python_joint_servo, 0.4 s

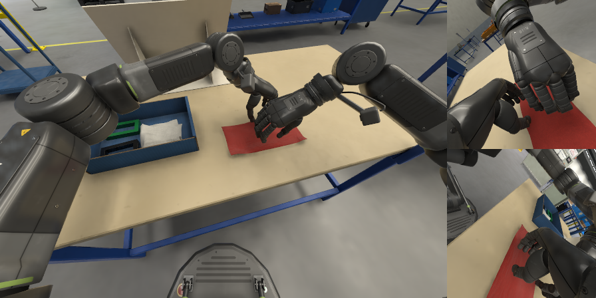R joints 94 50 -64 103 114 -78 -56, 493 -142 39, 12 8 -99, -26 96 5, 37, tips 15 21 124, 21 72 125, 4 73 126, -12 73 121, -27 75 109. L joints 109 9 -86 72 106 -58 -14, 573 -120 40, -7 -7 -100, -26 96 -5, 37, tips 15 -21 124, 21 -72 126, 4 -73 125, -13 -73 122, -27 -75 109. Torso joints 117. Base. Head 0 39. Camera 215 -2 372, 57 0 -82, 0 -100 0
right.servo_j([1.640, 0.875, -1.120, 1.795, 1.985, -1.363, -0.972])
right.gripper.move(0.037)
right.move_thumb(0.015, 0.021, 0.124)
right.move_index(0.021, 0.072, 0.125)
right.move_middle(0.004, 0.073, 0.126)
right.move_ring(-0.012, 0.073, 0.121)
right.move_little(-0.027, 0.075, 0.109)
left.servo_j([1.910, 0.165, -1.498, 1.251, 1.845, -1.007, -0.248])
left.gripper.move(0.037)
left.move_thumb(0.015, -0.021, 0.124)
left.move_index(0.021, -0.072, 0.126)
left.move_middle(0.004, -0.073, 0.125)
left.move_ring(-0.013, -0.073, 0.122)
left.move_little(-0.027, -0.075, 0.109)
torso.move(0.117)
base.move(0.000, 0.000, 0.000)
head.move(0.000, 0.682)

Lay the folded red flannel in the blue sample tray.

right.servo_j([1.629, 0.879, -1.123, 1.804, 1.976, -1.355, -0.971])
left.servo_j([1.897, 0.160, -1.498, 1.244, 1.842, -1.004, -0.262])
left.gripper.move(0.036)
left.move_ring(-0.012, -0.073, 0.122)
left.move_little(-0.027, -0.076, 0.109)
